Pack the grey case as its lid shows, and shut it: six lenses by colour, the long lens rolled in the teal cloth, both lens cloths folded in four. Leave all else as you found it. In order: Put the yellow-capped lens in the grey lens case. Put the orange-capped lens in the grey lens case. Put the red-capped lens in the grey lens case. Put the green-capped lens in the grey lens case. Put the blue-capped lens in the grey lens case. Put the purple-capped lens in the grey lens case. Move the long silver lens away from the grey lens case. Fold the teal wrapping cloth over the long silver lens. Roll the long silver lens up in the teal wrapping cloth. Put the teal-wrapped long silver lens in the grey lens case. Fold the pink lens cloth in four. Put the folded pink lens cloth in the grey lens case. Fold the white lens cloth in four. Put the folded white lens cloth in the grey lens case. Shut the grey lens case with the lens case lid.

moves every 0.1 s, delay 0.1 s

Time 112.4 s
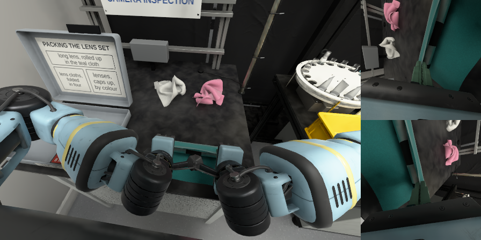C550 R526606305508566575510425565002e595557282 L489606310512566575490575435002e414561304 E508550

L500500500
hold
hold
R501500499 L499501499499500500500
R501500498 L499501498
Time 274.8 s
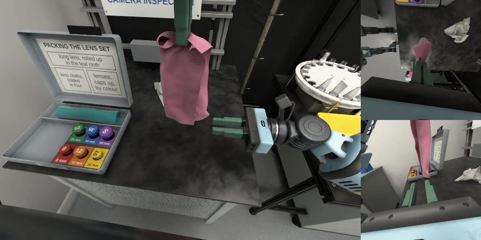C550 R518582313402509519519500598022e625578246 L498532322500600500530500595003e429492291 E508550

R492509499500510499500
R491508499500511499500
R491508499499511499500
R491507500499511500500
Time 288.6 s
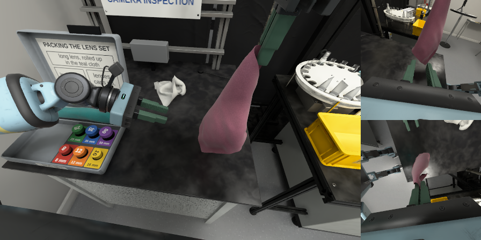C550 R531535313494600501513500599002e592489262 L487579319593537498498500400027e371559278 E508550

hold
hold
hold
hold
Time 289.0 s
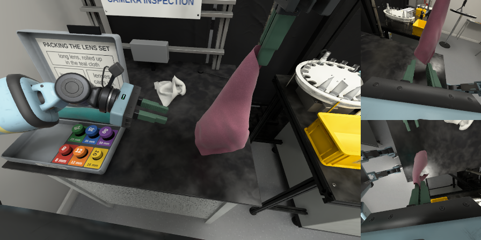C550 R531535313494600501513500599002e592489262 L487579319593537498498500400027e371559278 E508550

hold
hold
hold
hold
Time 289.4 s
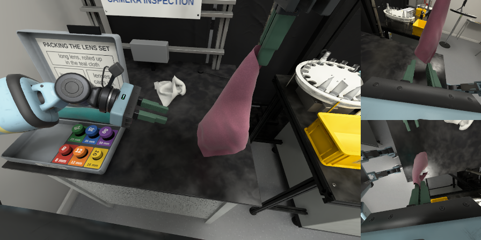C550 R531535313494600501513500599002e592489262 L487579319593537498498500400027e371559278 E508550

hold
hold
hold
hold
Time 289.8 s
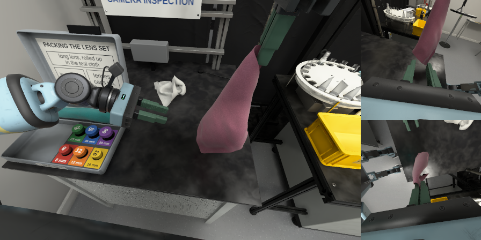C550 R531535313494600501513500599002e592489262 L487579319593537498498500400027e371558278 E508550

hold
hold
hold
hold
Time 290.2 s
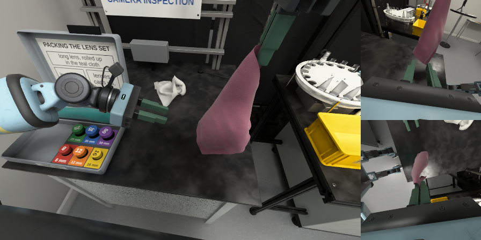C550 R531535313494600501513500599002e592489262 L487579319593537498498500400027e371558278 E508550

hold
hold
hold
hold
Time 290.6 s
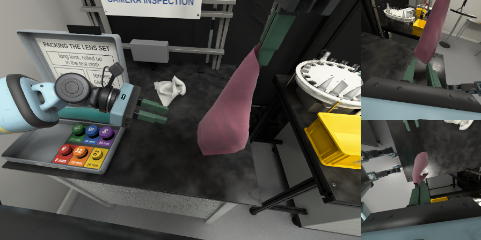C550 R531535313494600501513500599002e592489262 L487579319593537498498500400027e371558278 E508550

hold
hold
hold
hold
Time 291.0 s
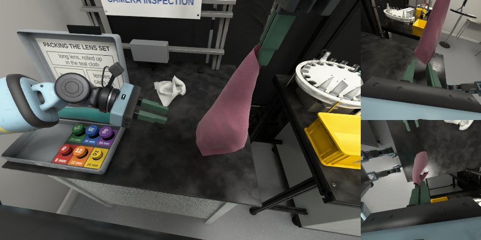C550 R531535313494600501513500599002e592489262 L487579319593537498498500400027e371559278 E508550

hold
hold
hold
hold
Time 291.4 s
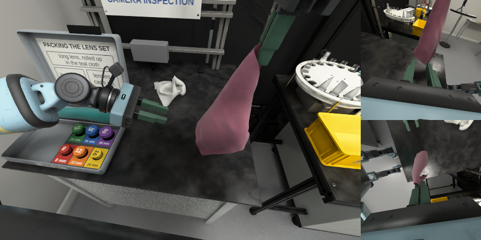C550 R531535313494600501513500599002e592489262 L487579319593537498498500400027e371559278 E508550

hold
hold
hold
hold
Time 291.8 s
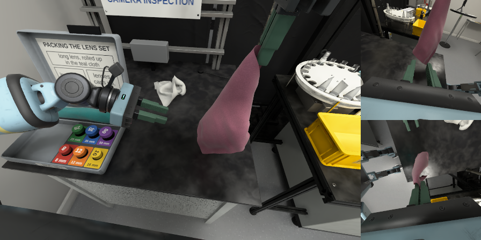C550 R531535313494600501513500599002e592489262 L487579319593537498498500400027e371559278 E508550

hold
hold
hold
hold
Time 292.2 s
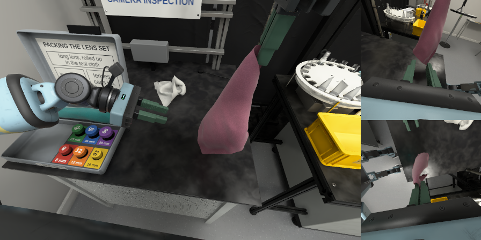C550 R531535313494600501513500599002e592489262 L487579319593537498498500400027e371559278 E508550

hold
hold
hold
hold
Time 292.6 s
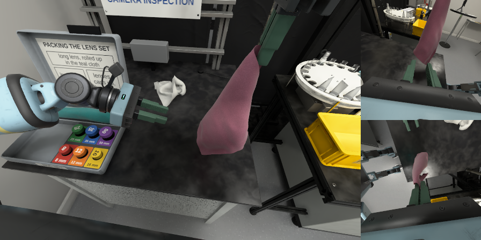C550 R531535313494600501513500599002e592489262 L487579319593537498498500400027e371559278 E508550

hold
hold
hold
hold
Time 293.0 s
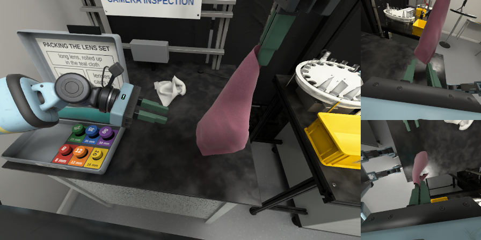C550 R531535313494600501513500599002e592489262 L487579319593537498498500400027e371559278 E508550

hold
hold
R500500500500502500500
R500500501500506500500e501502503
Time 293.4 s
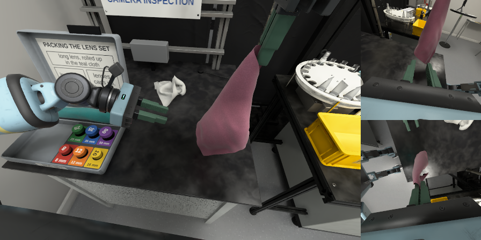C550 R531535313494600501514500599002e592489262 L487579319593537498498500400027e371559278 E508550

R501499501499511499500e501505506
R501499502499514498500e500507507 L500500500
R501500502498517497500e499509509
R501499502498518497500e499511510
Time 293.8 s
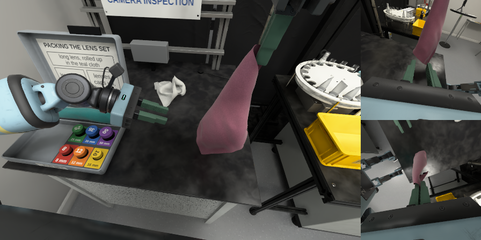C550 R531536314496600500534501594002e593492265 L487580319593537498498500400027e371559278 E508550

R501499501498518498500e500512511
R501500501498519498500
R501499502499519498500
R500499502499518497500
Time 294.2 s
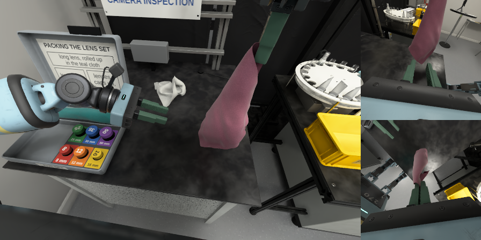C550 R531536314499600498559502581002e592494268 L487580319593537498498500400027e371559278 E508550

R500499501498518497500
R501500501498519498500
R501500502498519498500
R501499502498518498500
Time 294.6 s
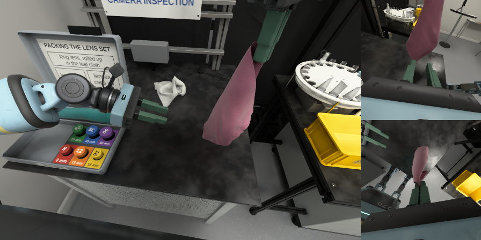C550 R532535315502600495579502561002e589493268 L487580319593537498498500400027e371559278 E508550

R501499502499518498500
R501499502499519498500
R501499502497518499500e497505505
R501499501496518499500
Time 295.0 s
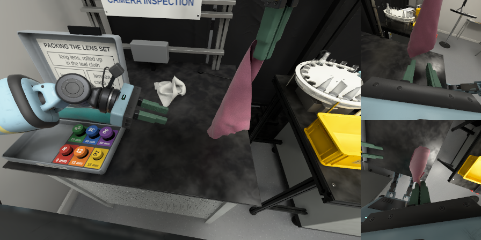C550 R532535316502600491593501538002e587493269 L487580319593537498498500400027e371559279 E508550

R501500501495518500500
R500499501495518501500
R500499502494518501500
R500499502495518500500
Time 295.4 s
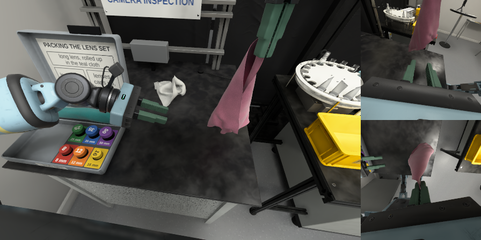C550 R532534316498599483599504511002e586494270 L487579319593537498498500400027e371559278 E508550

R501499502495518500500
R501499502495517501500
R501499502495517501500
R500499502494518501500e502506504
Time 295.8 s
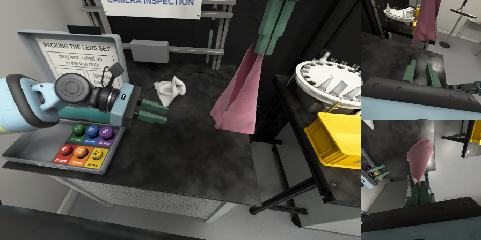C550 R533534317492597477599504485002e586495271 L487580319593537498498500400027e371559278 E508550

R500499502494518501500
R500500502495518501500
R501500502495518501500
R501499502495518501500e506507502
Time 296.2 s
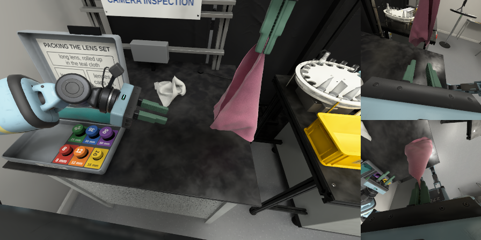C550 R533534318484595472591503458002e587497272 L487580319593537498498500400027e371559278 E508550

R501499502495518501500
R500500501495517501500
R499500501496517503500e511508500
R499500501497518505500e517513500
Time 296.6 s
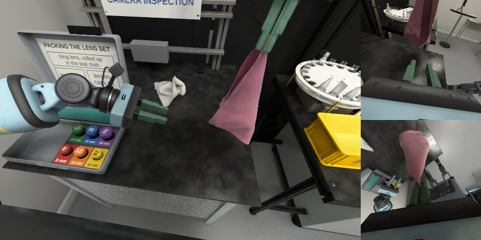C550 R533534319474592471577501436002e591500272 L487580319593537498498500400027e371559278 E508550

R500500502497518506500e519514499
R500499502497517506500e519514497
R499499502497517506500
R499500502498518506500e519513495
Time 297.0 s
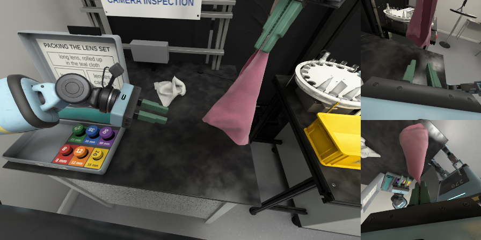C550 R533534319459588476557504418002e598505271 L487580319593537498498500400027e371559278 E508550

R500500501498518506500
R501500501497517506500
R500500501497517506500e517510492
R499500501498518506500e518515494
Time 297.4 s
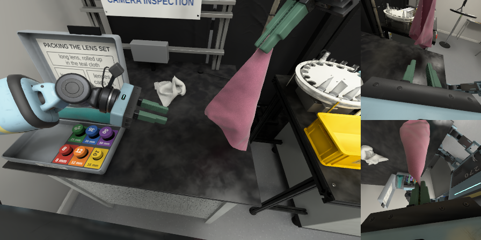C550 R533533320446583485533504406002e606510268 L487580319593537498498500400027e371559278 E508550

R500500502498518506500
R501499502498517506500
R501501502497516506500
R501500502497515505500
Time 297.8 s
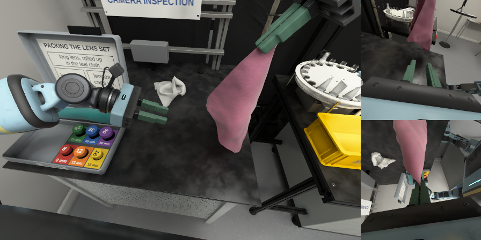C550 R533534321437577497507503400002e613514264 L487580319593537498498500400027e371559278 E508550

R501500502498512504500
R501500501499510503500
R500500501499507502500
R500500500500504501500
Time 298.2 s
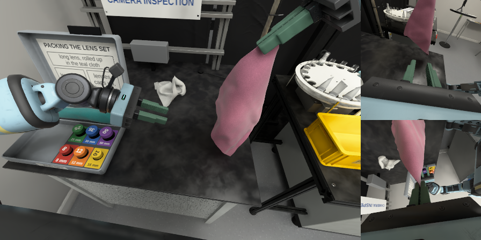C550 R533534322433574506492500400002e617515261 L487580319593537498498500400027e371559278 E508550

R500500500
hold
hold
hold
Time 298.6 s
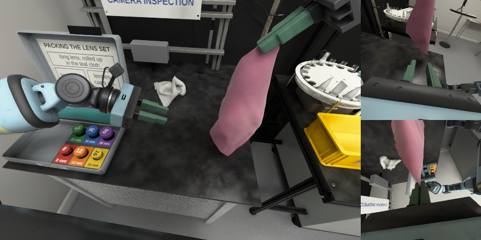C550 R533534322433574507491500400002e617515261 L487580319593537498498500400027e371559278 E508550

hold
hold
hold
hold
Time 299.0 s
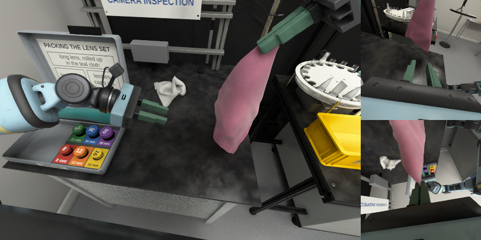C550 R533534322433574507491500400002e617515261 L487580319593537498498500400027e371559278 E508550

hold
hold
hold
hold
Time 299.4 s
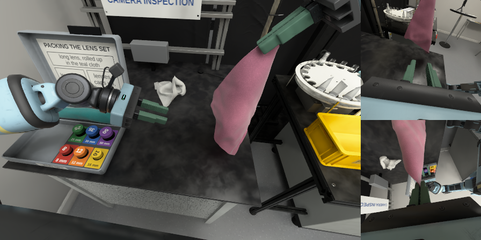C550 R533534322433574506491500400002e617515261 L487580319593537498498500400027e371559278 E508550

hold
hold
hold
hold
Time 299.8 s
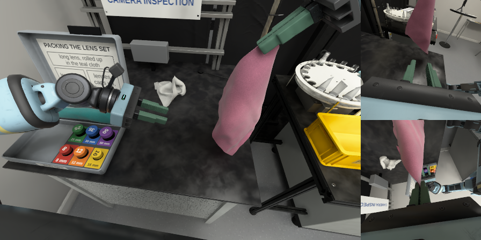C550 R533534322433574506491500400002e617515261 L487580319593537498498500400027e371559278 E508550

hold
hold
hold
hold
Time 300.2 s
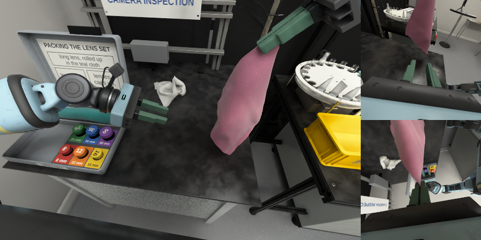C550 R533534322433574506491500400002e617515261 L487580319593537498498500400027e371559278 E508550

hold
hold
hold
hold
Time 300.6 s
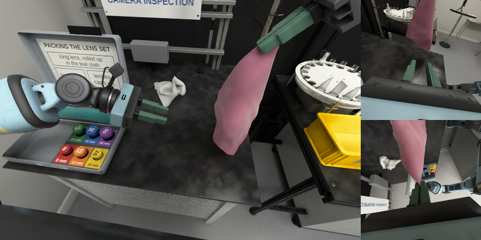C550 R533534322433574506491500400002e617515261 L487580319593537498498500400027e371559278 E508550

hold
hold
hold
hold
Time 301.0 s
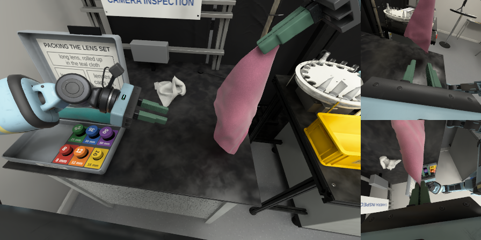C550 R533534322433574506491500400002e617515261 L487580319593537498498500400027e371559278 E508550

hold
hold
hold
hold
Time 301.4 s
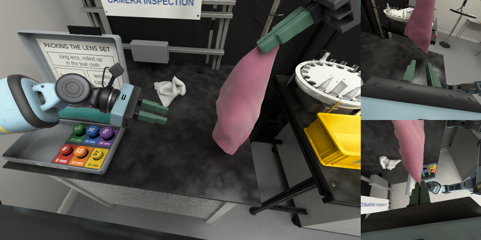C550 R533534322433574506491500400002e617515261 L487580319593537498498500400027e371559278 E508550

hold
hold
hold
hold
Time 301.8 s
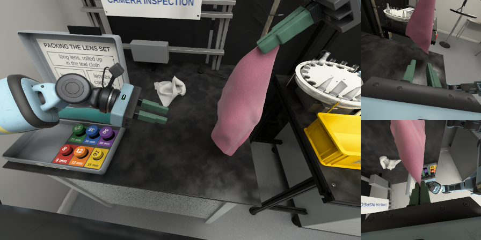C550 R533534322433574506491500400002e617515261 L487580319593537498498500400027e371559278 E508550

hold
hold
hold
hold
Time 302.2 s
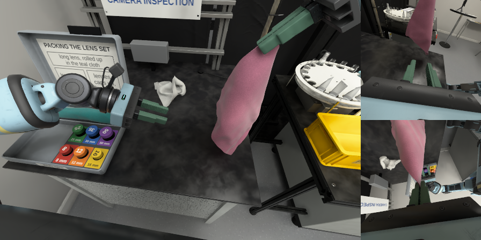C550 R533534322433574506491500400002e617515261 L487580319593537498498500400027e371559278 E508550

hold
hold
hold
hold
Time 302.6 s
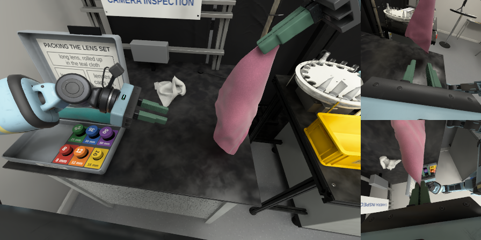C550 R533534322433574506491500400002e617515261 L487580319593537498498500400027e371559278 E508550

hold
hold
hold
hold
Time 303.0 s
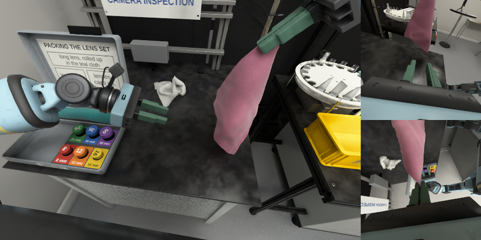C550 R533534322433574506491500400002e617515261 L487580319593537498498500400027e371559278 E508550

hold
hold
hold
hold
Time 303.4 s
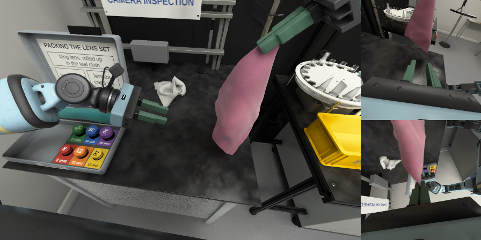C550 R533534322433574506491500400002e617515261 L487580319593537498498500400027e371559278 E508550

hold
hold
hold
hold
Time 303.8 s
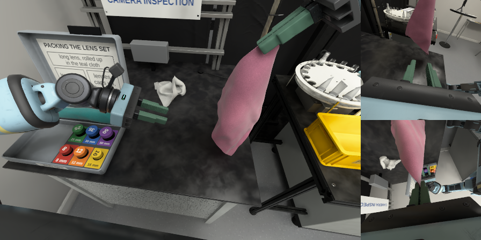C550 R533534322433574506491500400002e617515261 L487580319593537498498500400027e371559278 E508550

hold
R500500499500499500500 L500500500500501500500
R499500498500498500500 L501500501
R498500496500495500500 L502499502500502500500
R498500495500492500500 L503498503500503500500
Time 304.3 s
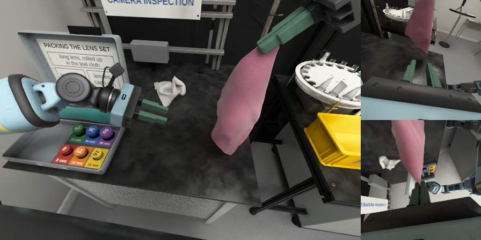C550 R533534321433574505493500400002e617515261 L488580319593537497497500400027e372559279 E508550

R498500493500491499500 L504498503500504500500
R498500492500490499500 L505498504500504500500
R497500491500489499500 L505499504500504500500
R497500492500489499500e494498505 L504498504500504500497
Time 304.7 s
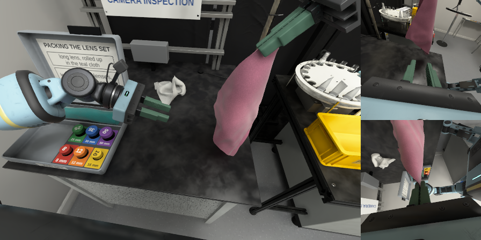C550 R532534318434575495508501400002e615516264 L490579321592537492491500400027e375560282 E508550

R497500492500489499500 L504498504500504500500
R498499491500488499500 L504498504500504500500
R498500491500488499500 L504498504500504500500
R498501492500489499500 L505498504500504500500
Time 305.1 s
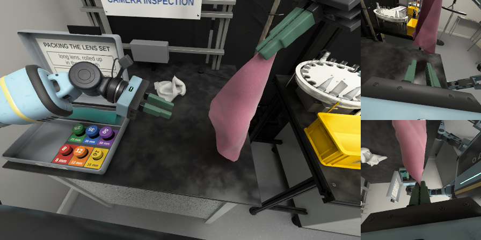C550 R531533314437576485524501403002e612515266 L491578322592537486485500401024e378561285 E508550

R497500492500489499500 L505499504500504500500
R498499491500489499500 L504499503500504500497
R498500491500489499500 L504498504500504500500
R498500492500489499500 L504498504500504500500
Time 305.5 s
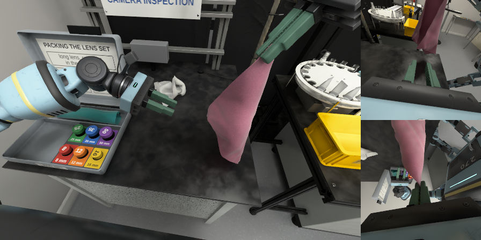C550 R530533310441577475540500408002e610516268 L493577324591537480479500402021e382562288 E508550

R498500492501488499500 L504498504500504500500
R498500492501488499500 L504498504500504500500e510497508
R498500492500489499500 L504498504500504500500
R498500493500491499500 L504499503500504500500
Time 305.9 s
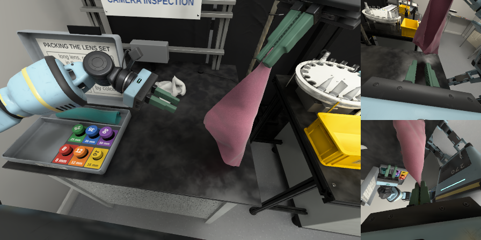C550 R529533307447578466555501416002e606516271 L495577326589537475473500404021e386561291 E508550

R499500494500492500500e495497503 L503500503500503500500
R499500495500492500500 L503499503500503500500
R499500496500494499500 L503499502
R499500497500495499500 L502500502500501500500
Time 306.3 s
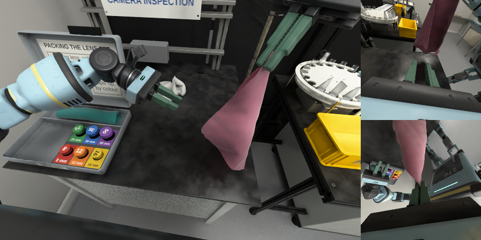C550 R528534304452578460565500424002e604515273 L496577327588537470468500405021e389562294 E508550

R500500498 L501499501500501500500
R500500498500498500500
hold
hold
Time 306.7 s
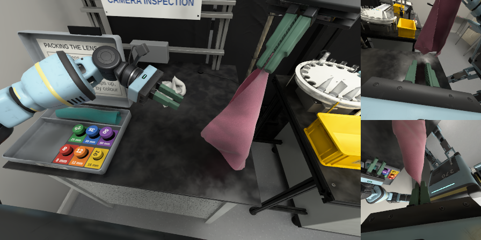C550 R528534303455579458568500426002e604515273 L497576327588537469467500406021e390562294 E508550

hold
hold
hold
hold
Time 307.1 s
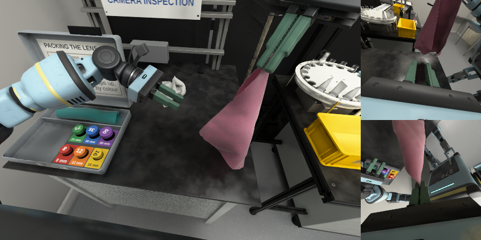C550 R528534303455579458568500426002e604515273 L497576327588537469467500406021e390562294 E508550

hold
hold
hold
hold
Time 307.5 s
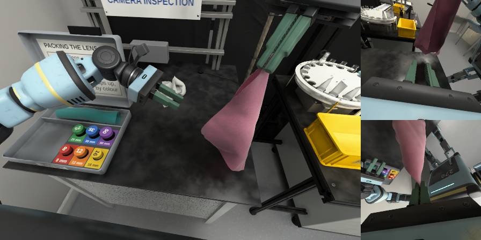C550 R528534303455579458568500426002e604515273 L497576327588537469467500406021e390562294 E508550

hold
hold
hold
hold
